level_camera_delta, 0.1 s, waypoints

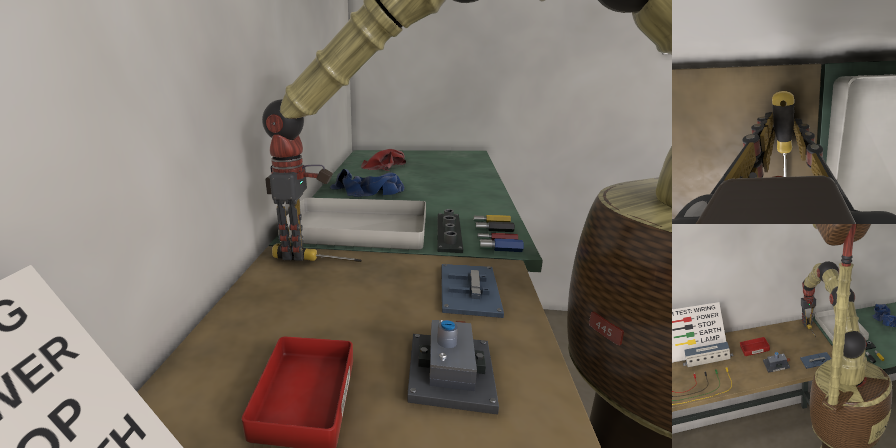R -107 383 854, 1 100 0, 21 0 98, 31. Camera 412, -2 36 93, 100 4 0

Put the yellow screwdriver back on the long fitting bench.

R500502500500500500515
